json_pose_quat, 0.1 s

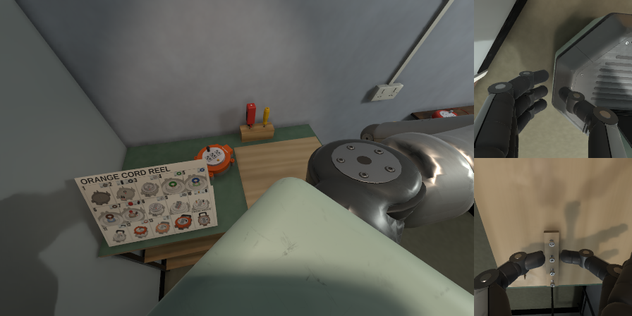R 77 -632 849, 3 -2 -100, 85 -52 3, 18, tips 0 -19 129, 23 103 129, 0 17 131, -23 99 132. L 121 283 435, 1 -1 -100, 1 -100 1, 13, tips 0 17 145, 23 -15 147, 0 -15 147, -23 -15 147. Base. Head -46 52. Camera 103 -56 1539, 43 -44 -79, -72 -70 0
{"right": {"position": [0.077, -0.632, 0.849], "rotation": [0.015, 0.872, 0.489, 0.009], "gripper": 0.018, "thumb": [0.000, -0.019, 0.129], "index": [0.023, 0.103, 0.129], "middle": [0.000, 0.017, 0.131], "ring": [-0.023, 0.099, 0.132]}, "left": {"position": [0.121, 0.283, 0.435], "rotation": [0.003, 1.000, 0.004, 0.003], "gripper": 0.013, "thumb": [0.000, 0.017, 0.145], "index": [0.023, -0.015, 0.147], "middle": [0.000, -0.015, 0.147], "ring": [-0.023, -0.015, 0.147]}, "base": [0.000, 0.000, 0.000], "head": [-0.798, 0.902]}

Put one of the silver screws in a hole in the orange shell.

{"right": {"position": [0.079, -0.632, 0.844], "gripper": 0.017, "thumb": [0.000, -0.019, 0.128], "middle": [0.000, 0.016, 0.130], "ring": [-0.023, 0.103, 0.128]}, "left": {"position": [0.120, 0.283, 0.436], "rotation": [0.004, 1.000, 0.004, 0.003], "gripper": 0.014}}
